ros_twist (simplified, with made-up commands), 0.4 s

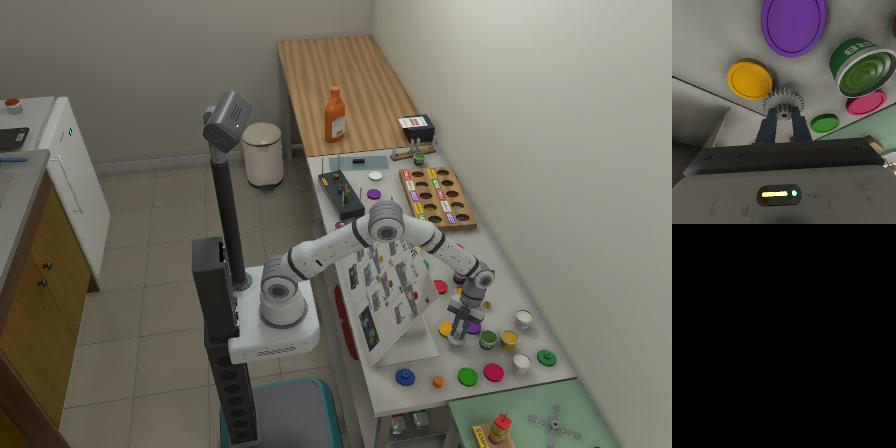R 607 -202 52, -27 -28 -92, 70 -71 1, 21. Base. Camera -1 -1125 1462, 15 72 -67, 98 -20 1

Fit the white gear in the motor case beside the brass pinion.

twist: {linear: {x: 0.004, y: 0.212, z: 0.160}, angular: {x: 0.00, y: 0.01, z: 0.81}}
gripper: {position: 0.017}
cmd_vel: {linear: {x: 0.000, y: 0.000}, angular: {z: 0.000}}
